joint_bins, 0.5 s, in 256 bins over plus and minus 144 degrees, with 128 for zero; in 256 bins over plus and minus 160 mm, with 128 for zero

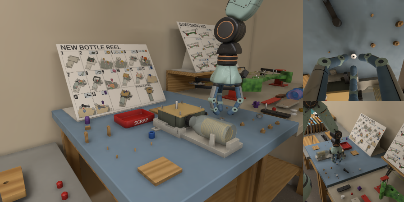R joints -8 13 133 -2 26 -130, 326 50 43, 0 0 -100, -77 64 0, 30, tips 0 -23 147, 20 11 147, -20 11 147. Torso joints 283. Base. Camera -22 610 243, 77 -58 -26, -60 -80 -1

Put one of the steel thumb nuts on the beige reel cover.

128 131 128 128 124 128 54 128 128 128 128 128 128 128 128 128 128 128 128 128
